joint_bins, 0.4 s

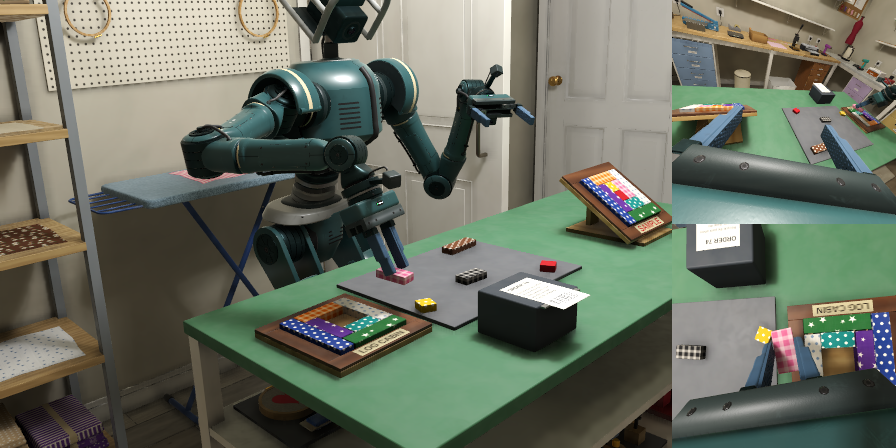R joints 54 74 -54 93 -106 66 17, 524 -460 99, 45 1 -89, 0 -100 -1, 28. L joints 14 20 11 144 -125 83 -2, 429 178 260, 78 -57 -28, -58 -82 5, 110. Torso joints 390. Base. Camera 1146 -1352 481, -62 74 -27, 78 63 -5

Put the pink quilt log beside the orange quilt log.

103 161 123 127 143 96 130 1 128 128 128 128 128 128 128 255 128 128 128 128
